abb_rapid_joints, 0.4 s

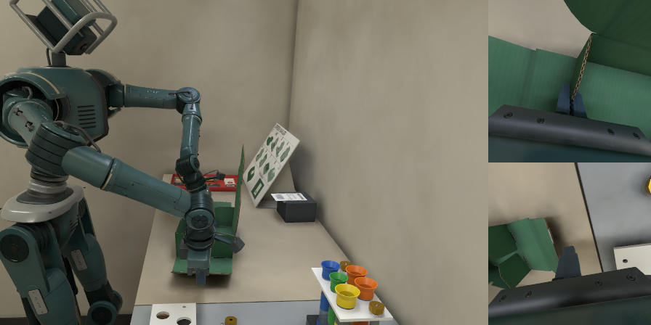R joints 83 54 -111 75 -65 59 -173, 498 -324 890, -1 33 -94, 6 -94 -33, 0. L joints 89 19 -127 100 -128 56 -75, 479 79 868, 42 2 -91, 6 -100 1, 3. Torso joints 476. Base. Camera 617 -1209 1403, -3 97 -24, 100 5 5
T_ROB_R: MoveAbsJ [83.0,54.4,-110.9,75.3,-65.4,58.7,-173.0], vmax, fine, tool0;
T_ROB_R: g_MoveTo 0.0;
T_ROB_L: MoveAbsJ [89.3,18.7,-126.7,100.0,-128.4,56.2,-74.8], vmax, fine, tool0;
T_ROB_L: g_MoveTo 3.2;
Set_torso [476.2];
Set_base [0.0,0.0,0.0];

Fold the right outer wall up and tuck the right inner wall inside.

T_ROB_R: MoveAbsJ [83.0,52.3,-110.9,77.1,-66.8,57.6,-169.3], vmax, fine, tool0;
T_ROB_R: g_MoveTo 15.0;
T_ROB_L: MoveAbsJ [88.4,18.5,-127.0,98.7,-127.6,55.6,-75.6], vmax, fine, tool0;
T_ROB_L: g_MoveTo 0.0;
Set_base [-0.1,0.0,0.0];
